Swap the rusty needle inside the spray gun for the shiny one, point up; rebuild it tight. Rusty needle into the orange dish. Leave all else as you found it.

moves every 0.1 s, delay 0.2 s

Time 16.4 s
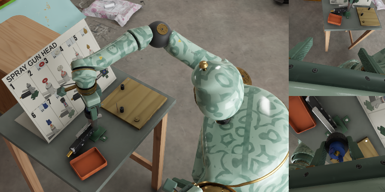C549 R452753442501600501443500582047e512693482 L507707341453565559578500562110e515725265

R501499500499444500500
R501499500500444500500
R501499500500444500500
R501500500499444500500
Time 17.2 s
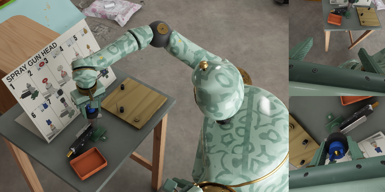C549 R452753441500600501424501435047e512693482 L507707341453565559578500562110e515725265

R500500500500479500500
hold
hold
R500500500500500500510
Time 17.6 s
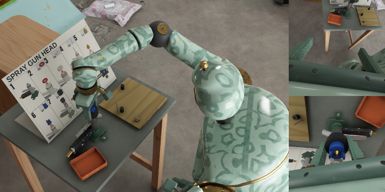C549 R452753442500600501474501403047e512693482 L507707341453565559578500562110e514725265

R500500500500500500509
hold
R501499500
R501499500500504500500
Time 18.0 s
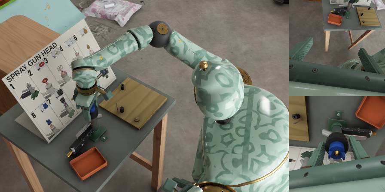C549 R452753442500600501475501403056e512693482 L507707341453565559578500562110e515725265

R501499500500523500500
R501499500500544500500e501496498
R501499500500554500500
R500499500500556500500
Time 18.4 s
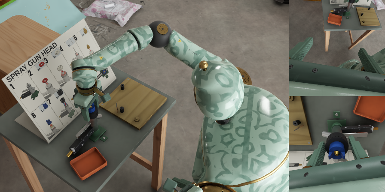C549 R452753442500600501453501412056e512693482 L507707341453565559578500562110e515725265

R500500500499555500500
R500500500500555500500
R501499500500556500500
R501499500500556500500
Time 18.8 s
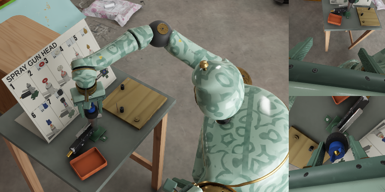C549 R452753442501600500403501476056e513693481 L507707341453565559578500562110e514725265

R501499500500556500500
R500499500500555500500
R500499500500555500500
R501500500500555500500
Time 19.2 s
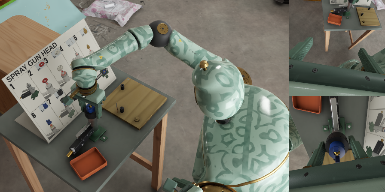C549 R452753442501600500417500556056e513693481 L507707341453565559578500562110e514725265

R501500500500556500500
R501499500500556500500
R500499500500556500500
R500499500501555500500
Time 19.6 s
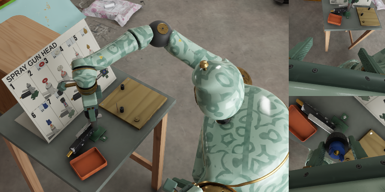C549 R452753442500600500486500599056e513693482 L507707341453565559578500562110e514725265

R501500500500555500500
R501499500500555500500
R501499500500556499500
R501499500500556499500
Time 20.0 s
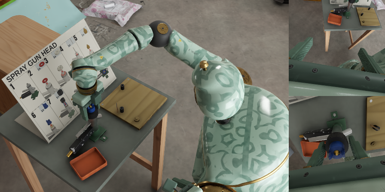C549 R452753442500600500564500577056e513693482 L507707341453565559578500562110e514725265

R500500500500556500500
R500500500500551500500e502497499
R501499500500532500500
R501499500500512500500
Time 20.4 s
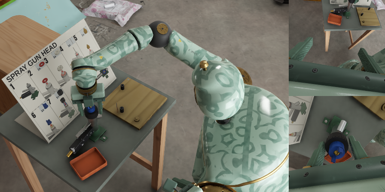C549 R452753442500600500600500504056e512694482 L507707341453565559578500562110e514725265

hold
R500500500500499500478
hold
hold
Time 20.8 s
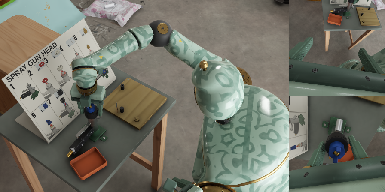C549 R452753442500600500599500484056e513693482 L507707341453565559578500562110e514725265

R501499500500500500500
R501499500500496500500
R501499500500477500500
R501499500500456500500
R501499500500447500500
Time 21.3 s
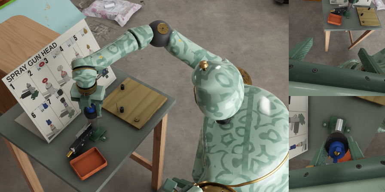C549 R452753442500600500599500487047e513693482 L507707341453565559578500562110e514725265

R501499499500445500500
R501499500500444500500
R501499500500444501500
R501499500500445501500
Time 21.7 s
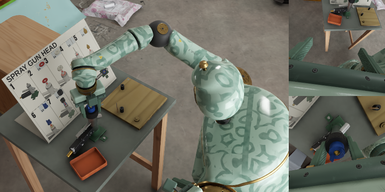C549 R452753442501600500582499557047e512693481 L507707341453565559578500562110e514725265

R501499500500445500500
R501499500500444500500
R501499500499444501500
R501499500499444500500
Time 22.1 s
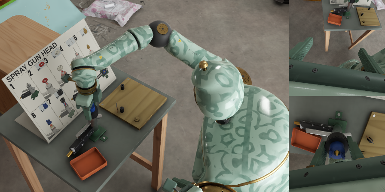C549 R452753442501600501513499599047e512693481 L507707341453565559578500562110e514725265

R501499500500444500500
R501499500499445500500
R501499500499445500500
R501499500499444500500
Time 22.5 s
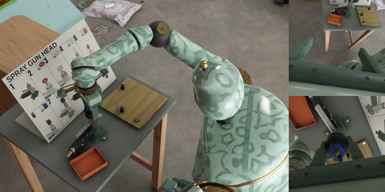C549 R452753442500600501435499576047e512693481 L507707341453565559578500562110e514725265

R501499500500444500500
R501500500500445500500
R501500500499445500500
R501500500500444500500
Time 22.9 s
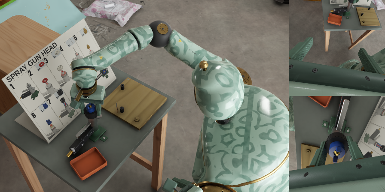C549 R452753441500600501400500502047e512693481 L507707341453565559578500562110e514725265

R501500500500444500500
R501500500500444500500
R501500500500449500500
R501500500500468500500
